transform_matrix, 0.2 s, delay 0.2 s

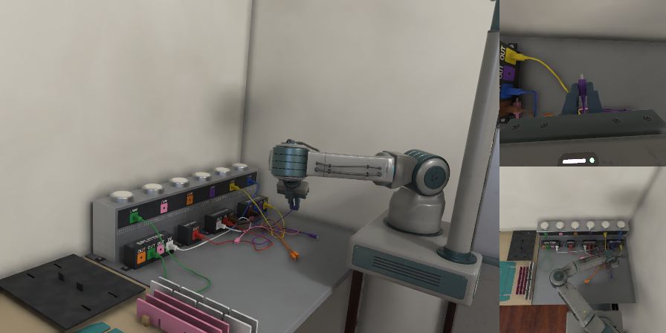R 522 -163 85, 8 -48 -87, -99 -15 -1, 12. Camera -154 1229 573, 53 -82 -22, -83 -55 8
matrix: 0.130 -0.988 0.082 0.522 -0.863 -0.153 -0.481 -0.163 0.488 -0.008 -0.873 0.085; gripper: 0.012

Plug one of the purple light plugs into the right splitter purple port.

matrix: 0.552 -0.767 0.327 0.550 -0.668 -0.641 -0.377 -0.171 0.499 -0.010 -0.867 0.086; gripper: 0.000
